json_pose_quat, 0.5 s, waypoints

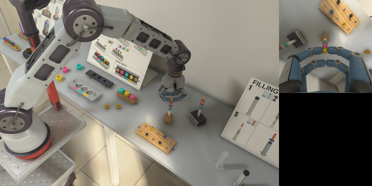R 640 516 939, 0 0 -100, -77 -64 0, 8, tips 18 -13 130, 18 11 130, -18 8 128, -18 -8 128. Camera 965 -155 1697, -43 57 -71, 79 62 2
{"arm": {"position": [0.640, 0.516, 0.939], "rotation": [0.002, -0.905, 0.425, 0.000], "gripper": 0.008, "thumb": [0.018, -0.013, 0.130], "index": [0.018, 0.011, 0.130], "middle": [-0.018, 0.008, 0.128], "ring": [-0.018, -0.008, 0.128]}}

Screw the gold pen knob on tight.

{"arm": {"position": [0.655, 0.519, 0.940], "rotation": [0.002, -0.639, 0.769, 0.000], "gripper": 0.000, "thumb": [0.018, 0.000, 0.123], "index": [0.018, -0.007, 0.119], "middle": [-0.018, -0.006, 0.121], "ring": [-0.018, 0.005, 0.120]}}
